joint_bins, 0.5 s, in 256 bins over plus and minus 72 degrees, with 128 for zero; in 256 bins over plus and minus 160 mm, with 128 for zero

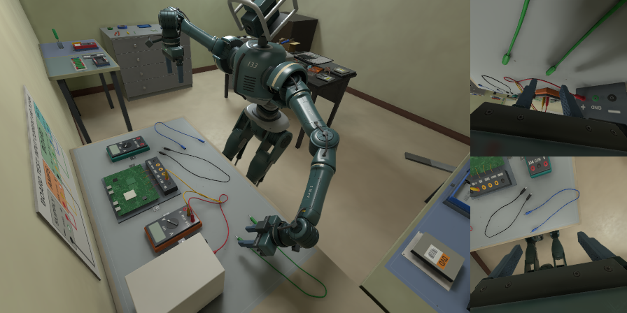R joints 124 37 -96 104 -60 97 -112, 396 -129 325, 0 0 -100, 0 -100 0, 110. L joints 65 69 -84 41 -36 78 -104, 476 542 50, 34 -62 -70, 87 48 0, 46. Torso joints 367. Base. Camera 745 795 709, -46 -59 -66, -82 57 6

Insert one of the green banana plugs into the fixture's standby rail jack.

128 128 128 128 128 128 128 255 125 126 129 125 130 128 124 106 128 128 128 128
